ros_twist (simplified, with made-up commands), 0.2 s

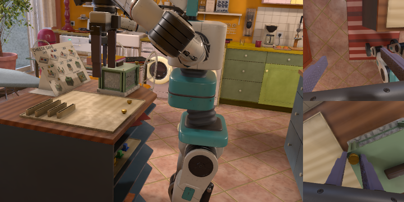R 569 -339 1031, 0 0 -100, -67 -74 0, 31. L 310 370 1170, 0 0 -100, 0 -100 0, 128. Base. Camera 38 1182 1356, 14 -94 -32, -98 -16 5

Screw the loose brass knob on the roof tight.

right_twist: {linear: {x: 0.000, y: 0.000, z: 0.000}, angular: {x: 0.00, y: 0.00, z: 2.04}}
right_gripper: {position: 0.031}
left_twist: {linear: {x: 0.000, y: 0.000, z: 0.000}, angular: {x: 0.00, y: 0.00, z: 0.00}}
left_gripper: {position: 0.128}
cmd_vel: {linear: {x: 0.000, y: 0.000}, angular: {z: 0.00}}
